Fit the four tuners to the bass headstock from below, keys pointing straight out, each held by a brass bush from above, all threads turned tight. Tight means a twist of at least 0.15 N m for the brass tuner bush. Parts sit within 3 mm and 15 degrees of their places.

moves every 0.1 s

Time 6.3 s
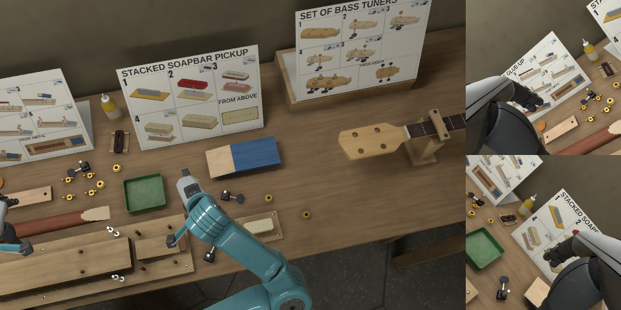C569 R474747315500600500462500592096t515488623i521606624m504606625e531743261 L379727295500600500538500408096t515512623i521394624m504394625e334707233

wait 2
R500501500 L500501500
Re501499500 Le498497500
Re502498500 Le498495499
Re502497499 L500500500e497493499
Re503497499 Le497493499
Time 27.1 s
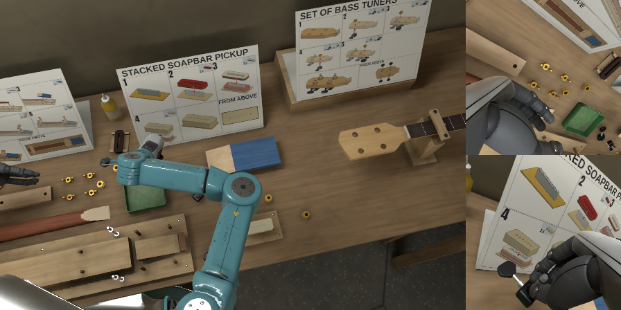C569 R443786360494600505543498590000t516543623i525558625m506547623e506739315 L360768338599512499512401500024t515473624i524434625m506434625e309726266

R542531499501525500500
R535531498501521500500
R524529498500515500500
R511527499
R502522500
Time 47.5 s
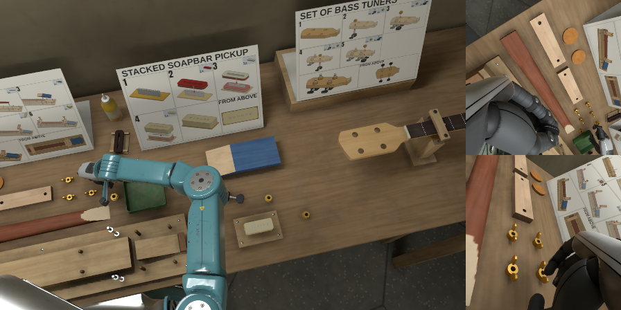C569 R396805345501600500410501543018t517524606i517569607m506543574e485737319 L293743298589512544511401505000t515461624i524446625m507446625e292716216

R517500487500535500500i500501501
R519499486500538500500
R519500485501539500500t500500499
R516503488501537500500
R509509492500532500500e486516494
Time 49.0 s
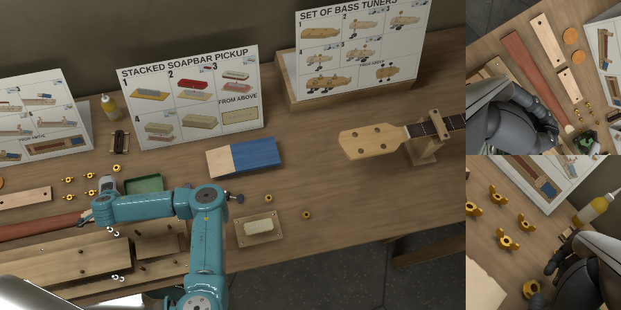C569 R406813337500600500475500597017t517524606i517569608m506543575e485753312 L293743298589512544511401505000t515461624i524446625m507446625e292716216

R500513499
R499509499
R500506500
hold
hold
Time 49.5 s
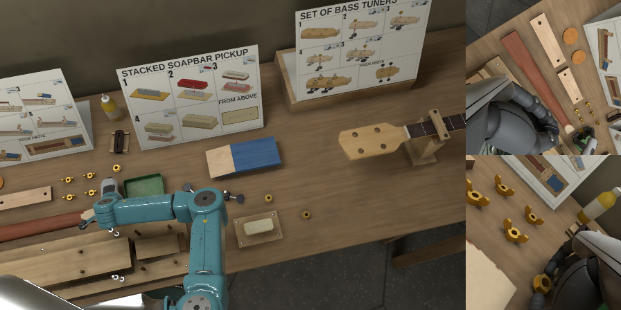C569 R406818337500600500475500597017t517524606i517569608m506543575e484755311 L293743298589512544511401505000t516461624i524446625m506447625e292716216

Rt500502500i500497500
Rt500504500i500495500
hold
Rt501503500i501495500
Rt501502500i501495500
Rt500502500i500495500
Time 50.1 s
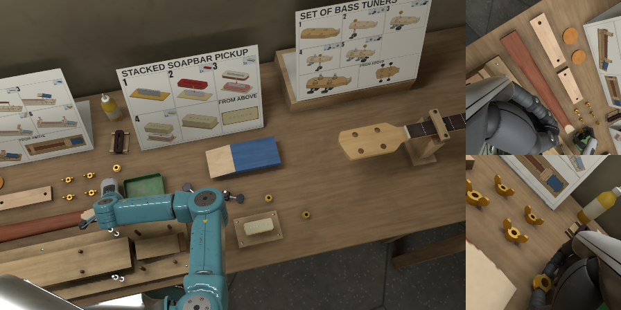C569 R406818337500600500475500597010t518528606i518564608m506543575e484755311 L293743298589512544511401505000t516461624i524446625m506447625e292716216

Rt499499500i500498499m500500499
Rt499501499i500498498m500500497
hold
Rt501505499i501496499m500500497
Rt501504499m500500497
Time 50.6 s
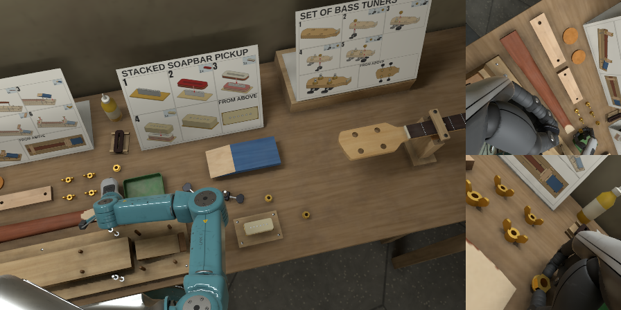C569 R406818337500600500475500597009t517529606i518562607m506544572e484755311 L293743298589512544511401505000t516461624i524446625m506447625e292716216

Rm500500497
hold
R500501500 L501500501
R500495500 L507502504500502500500
R500487500500498500500 L515504508500503500500
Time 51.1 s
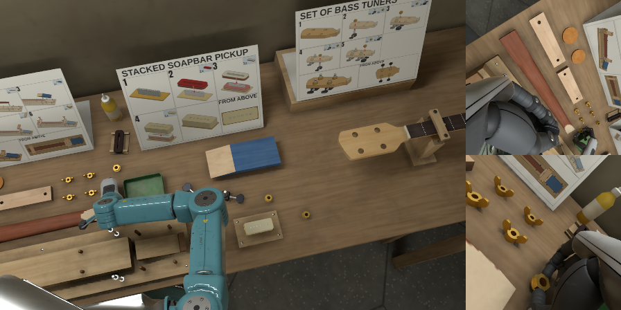C569 R406817337500600500475500597008t518530606i518562608m506544569e485755311 L294744299589512543511401505000t516461624i524446625m506447625e292716216

R501472500500492500500e509482510 L528508515499505500500
R502460499500485500500e516473513 L539511521499507500500
R504458498500475500500e524470512 L547513525499509500500
R506462497499467500500e530469509 L549513526499509500500
R507465496499463500500e530468507 L549513526500509500500e503501527
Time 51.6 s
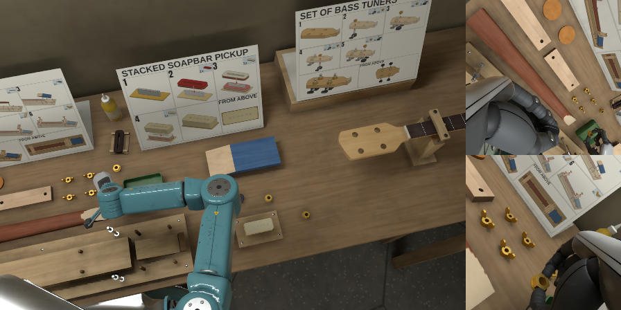C569 R407799336500600500443500582008t518530606i518562608m506544569e495742317 L315749309594513531512401505000t516461624i524446625m506447625e292717225

R506465496500462500500e527467505 L549514526500509500500e504501531
R506466496500461500500e521467503 L550513526500509500500e506503534
R506466496499461500500 L550514526499509500500e509505538
R506465497499462500500 L550514526499509500500e512505541
R506465497499462500500 L549514526499509500500e515506542
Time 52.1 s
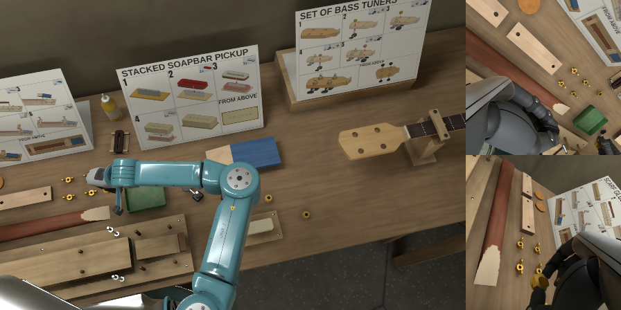C569 R411780334501600500404501526008t518530606i518562608m506544569e505725318 L341757323598513514512401504000t516461624i524446625m506447625e296719244

R505465497499462501500 L549513526500509500500e518507543
R505465496499462501500 L550513526500509500500e522507543
R505466496500463501500 L548513526500508500500e525507541
R505468496500465500500 L544512523499507500500
R504476497499473500500 L533509517499506500500
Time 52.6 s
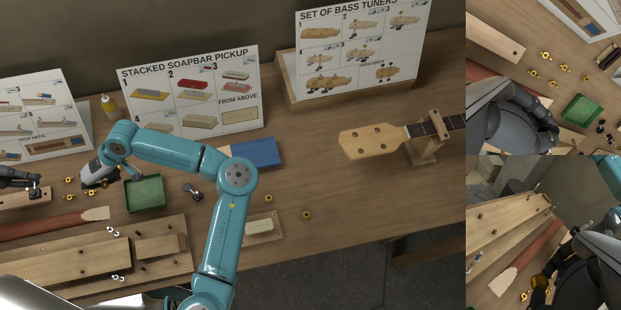C569 R414763332500600501408500461008t518530606i518562608m506544569e501720320 L367764336599513498513401503000t516461624i524446625m506447625e308723266

R502485498499483500500 L521505511500504500500
R501493499499492499500 L510502505
hold
L500500500
hold
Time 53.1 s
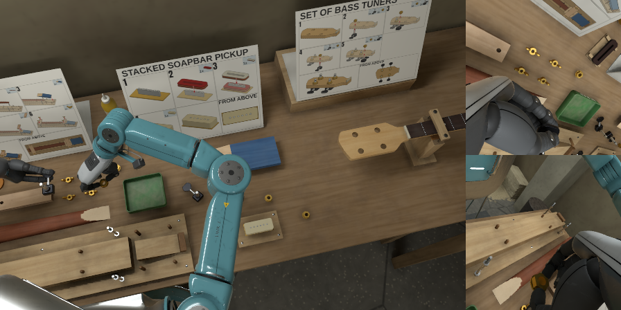C569 R414758331500600500416500446008t518530606i518562608m506544569e497719321 L373765339599513494513401502000t516461624i524446625m506447625e312724271

hold
B500497500
B500492500
Lt501486495m499509496 B500485500
B500479500
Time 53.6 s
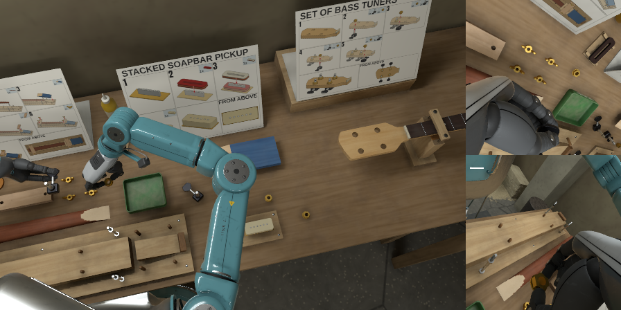C569 R418758332501600500416500447008t518530606i518562608m506544569e501719321 L377765340599512494513401502000t516461624i524446625m506447626e315724271

B500473500
B499467500
B499462500
B500458500
B500453499
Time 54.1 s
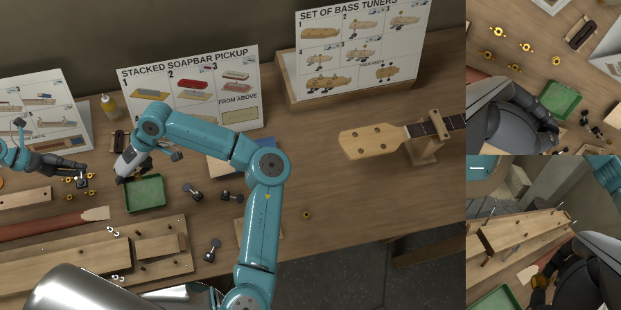C569 R439758336500600500415500447008t518530606i518562608m506544569e519719325 L397765344599513494513401502000t515461624i524446625m506447626e334724275

B500448499
B500444500
B500440500
B499437500
B499435500
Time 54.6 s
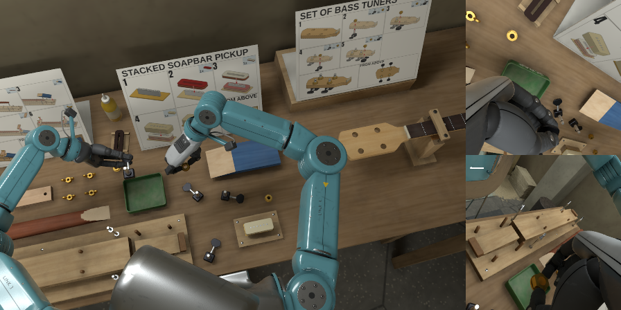C569 R471759343500600500415500447008t518530606i518562608m506544569e551719332 L429765351599513494513401502000t515461624i524446625m506447626e365724282

B500433499
B500431499
B500429500
B500428500
B499428500
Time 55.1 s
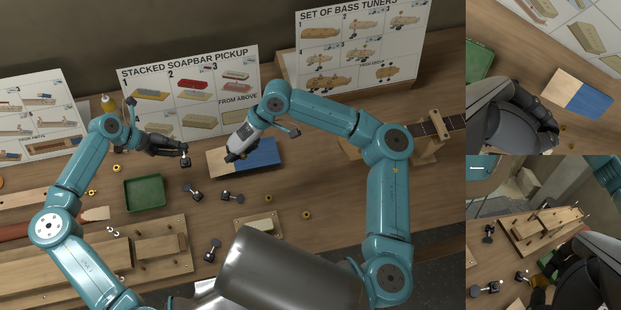C569 R510758352500600500415500447008t518530606i518562608m506544569e589719340 L468765359599513494513401502000t515461624i524446625m506447626e403724291

B499429499
B500430499
B500431500
B500433500
B500435500
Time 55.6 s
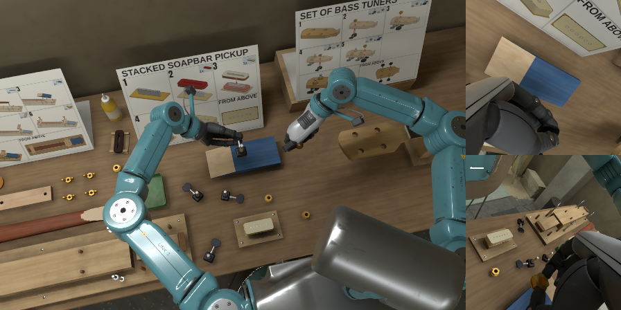C569 R548759360500600500415500447008t518530606i518562608m506544569e627719348 L506765368599513494513401502000t515461624i524446625m506447626e441724299

B499438499
B499441499
B500445500
B500449500
B500454500
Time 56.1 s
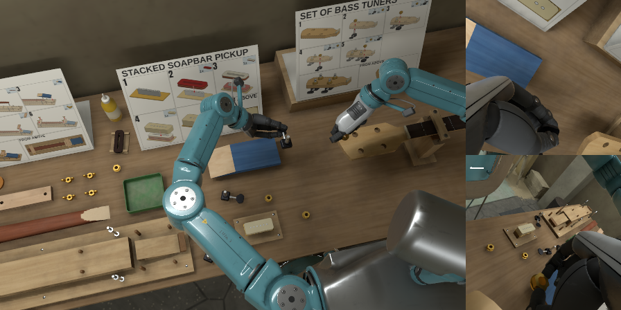C569 R578759366500600500415500447008t518530606i518562608m506544569e659719355 L537765374599513494513401502000t515461624i524446625m506447626e473724306

B500458500
B500463500
B500469500
B500475500
B500480500
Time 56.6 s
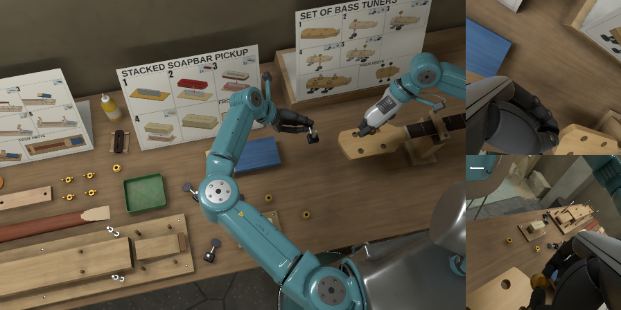C569 R596759370500600500415500447008t518530606i518562608m506544569e678719359 L554765378599513494513401502000t515461624i524446625m506447626e492724310

B499486500
B499492500
hold
hold
hold
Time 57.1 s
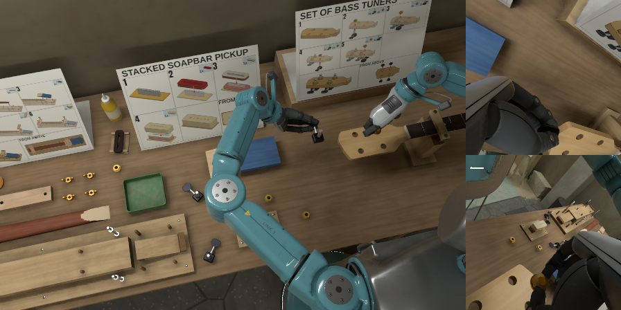C569 R598759370500600500415500447008t518530606i518562608m506544569e682719359 L557765378599513494513401502000t515461624i524446625m506447626e496724311

hold
hold
R501501501500495500500 L510517503
R503503503500489500500 L519536507501499499500
R506506506500479500500 L524548509
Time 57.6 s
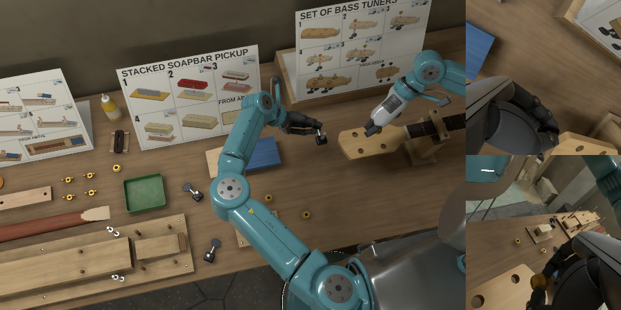C569 R600759371500600500422500438008t518530606i518562608m506544569e680719360 L562775380599512494512401501000t515462624i524446625m506447626e499728313

R508508508500471500500 L523550508
R509509508500465500500 L522550507
R510510509500462500500 L522545507501499500500e526522512
R511511509501461500500 L527530508e524514512
R511511509501461500500e465492499 L532514508
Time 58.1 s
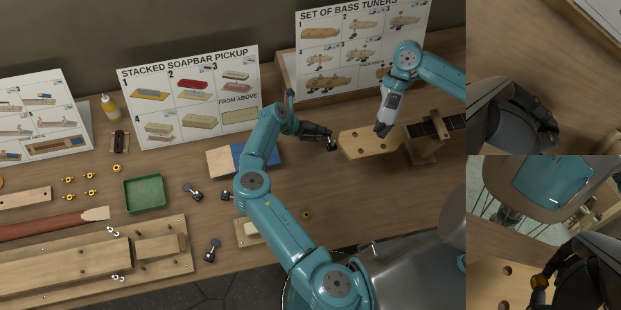C569 R605765376499600500476500403008t518530606i518562608m506544569e665721360 L575796384599511495511401501000t515462624i524446625m506447626e512741319

R510511509500462499500e466488496 L535504507
R509511509500466499500e470488495 L535500507
R506513506501478499500e482495497 L535500508
R503513503501490500500 L536499508
R501509501 L536499508
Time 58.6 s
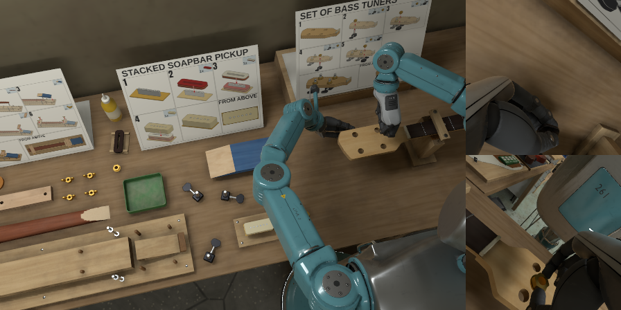C569 R608771379500600499518499402008t518530606i518562608m506544569e653718359 L594797389599512495512401501000t515462624i524446625m506447626e524742325

R500504500 L535499507
L528497505
L521493504
L511488503
L503486501
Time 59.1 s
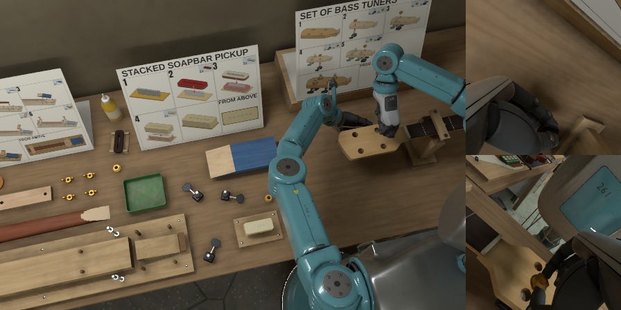C569 R608772379500600500518500402008t518530606i518562608m506544569e653719359 L606793391599512495512401501000t515462624i524446625m506447626e533741329

L500485500
Rt500502499i500496497m500500499 L499486500
L500489500
L500493500
hold
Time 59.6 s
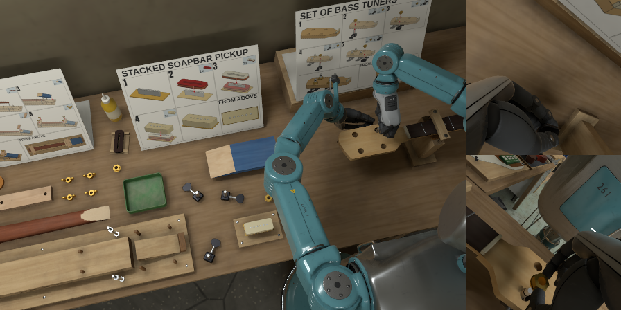C569 R608771379500600500517500402008t518530607i518562608m506544568e653719359 L605788391599512495512401501000t515462624i524446625m506447626e530738329

hold
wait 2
L500499499500499500500
L499498500
L498496500e497494500
L499495500
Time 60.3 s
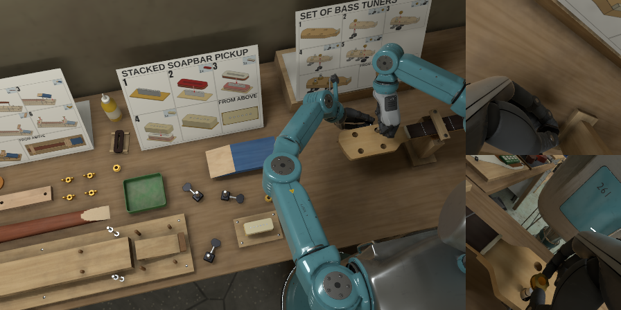C569 R608771379500600500517500402008t518530607i518562608m506544568e653719359 L605787391599512496512401501000t515462624i524446625m506447626e529737329

L500495500
L500497500
L500497500
hold
hold
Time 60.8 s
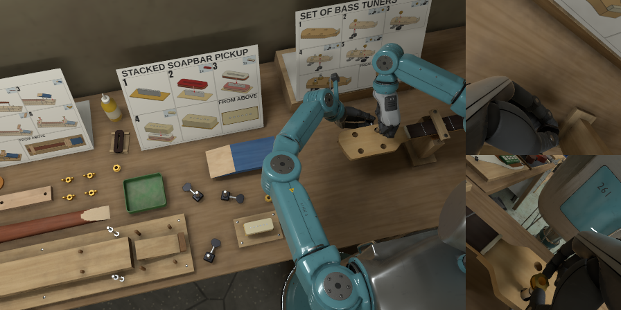C569 R608771379500600500517500402008t518530607i518562608m506544568e653719359 L605785391599512496512401500000t515462624i524446625m506447626e529736329

hold
R499500500500500498500
R499500500500500497500
R498501501500500494500
R497501501500500492500
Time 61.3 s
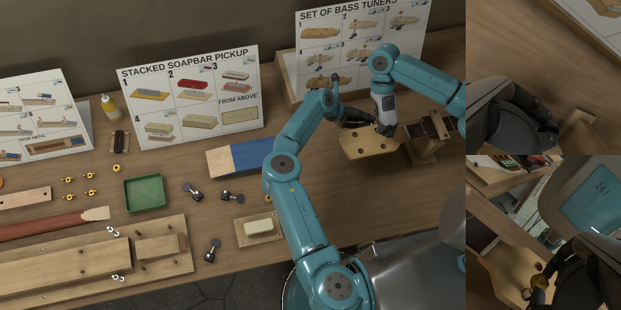C569 R608772379506600500517498402008t518530607i518562608m506544568e649719358 L605785391599512496512401500000t515462624i524446625m506447626e529736329

R496503500500500493500e478497494
R498504500500500495500e485496495
R500506500
R500508500
R500510500
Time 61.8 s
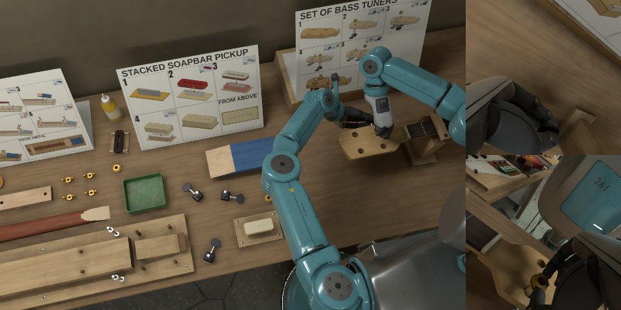C569 R607775379512599499517497402008t518530607i518562608m506544568e642719356 L605785391599512496512401501000t515462624i524446625m506447626e529736329

R500510500
R501509500
R501508500
R500506500
R500504500
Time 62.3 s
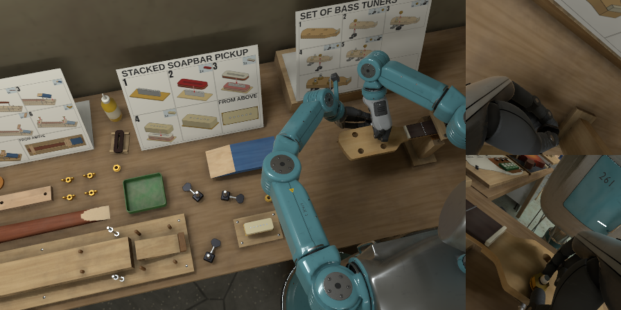C569 R607779379512599499517497402008t518530607i518562608m506544568e642721356 L605785391599512496512401501000t515462624i524446625m506447626e529736329

R500502500
hold
hold
R500500500500507500500i501496498
R500500501500518500500m500500501
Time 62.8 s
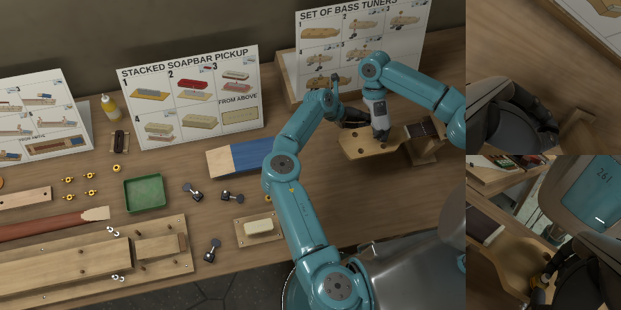C569 R607779379512599499510498401008t518530607i518562608m506544568e643722356 L605785391599512496512401501000t515462624i524446625m506447626e529736329

R501500502500534500500m500500502
R501500503500548500500e549499512
R502500503499556501500t500502498
R502500503499558501500e571497506
R502499503500558501500
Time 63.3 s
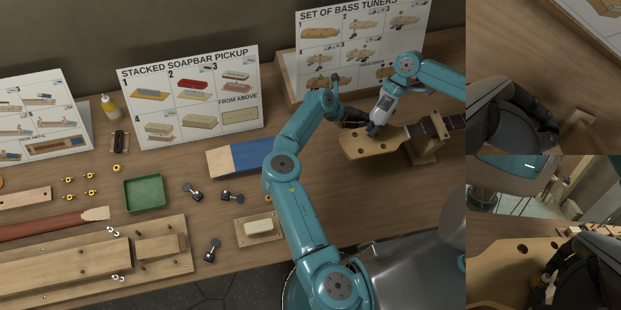C569 R607780381507599490428498431008t518530606i518563608m506543570e668722360 L605785391599512496512401501000t515462624i524447625m506447626e529736329

R503499502500557501500
R503499501500556501500e558486489
R503500501500553501500
R503499501500543501500 Lt502486495m499510495
R502499500500532501500e516475493
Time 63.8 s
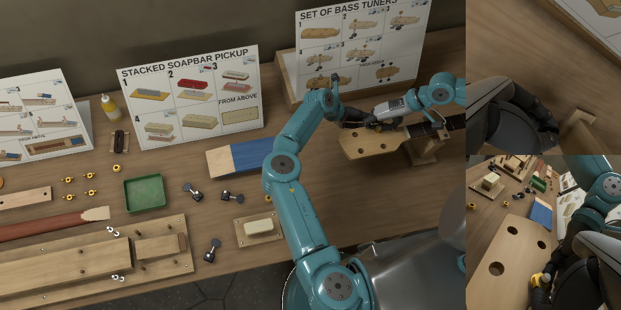C569 R608780381497599489401498514008t518530606i518563608m506543570e695714356 L605785391599512496512401500000t516462624i524446625m506447626e529736329

R501500500500526501500e503468496
R502500500500524501500
R502500500500523500500e493469497
R502500499499523500500e495482498
R501500498499523500500e503500499
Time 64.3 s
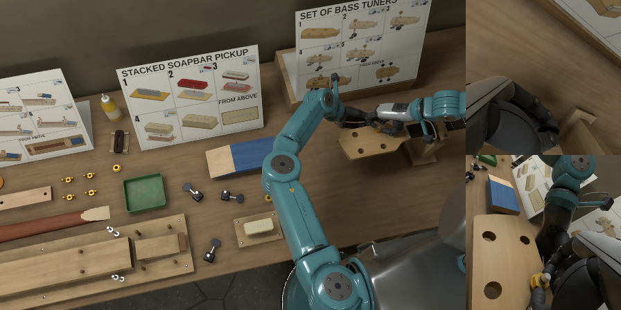C569 R609780381492599491416498554008t518530606i518563608m506543570e695699354 L605785391599512496512401501000t516462624i524446625m506447626e529736329

R501501499500523500500e510517500 Le499500500
R501500500500523500500e509526501
R501500500500525500500e505527502
R501500499500536500500
R501500498500548500500
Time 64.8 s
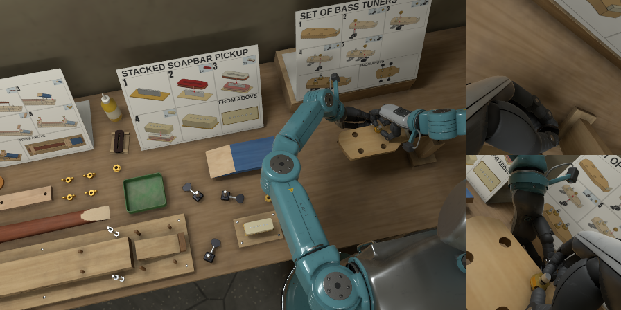C569 R609780380488599497455498590008t518530606i518563608m506543570e697710355 L605785391599512496512401501000t516462624i524446625m506447626e528736329

R501500498500555500500e461510513
R501500498500557499500
R500500497501557499500e443504512
R500501497501557499500e442505508
R499500498500551499500
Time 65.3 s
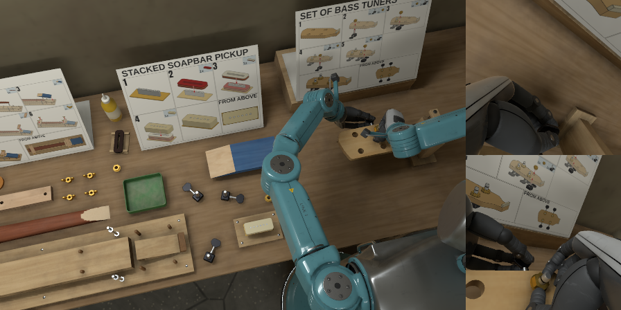C569 R609780379491599509553497585008t518530606i518563608m506543570e673714361 L605785391599512496512401501000t516462624i524446625m506447626e529736329

R499500498499542499500i500497499e459501499
R500500499499525499500t500501500i500499500
R500499500500510499500t500499500i500501500
R501499500
Rt500497500i500502500
